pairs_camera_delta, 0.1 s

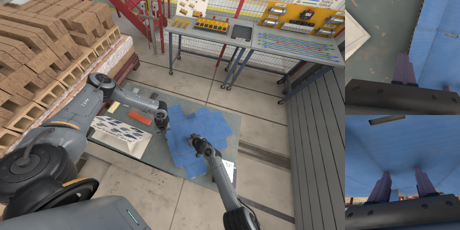R 132 161 904, -19 -11 98, -95 29 -15, 49. L -70 122 882, -3 44 90, 95 -28 17, 0. Base. Head 41 62. Camera 894, 0 -47 -88

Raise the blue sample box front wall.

R: position x=-3 y=+8 z=+5 rotation rx=-0.7 ry=-0.2 rz=-0.5 grip=+1 | L: position x=+34 y=-13 z=-5 rotation rx=+0.2 ry=+0.8 rz=-0.7 | base forward=+0 left=+0 turn_left=+0.0
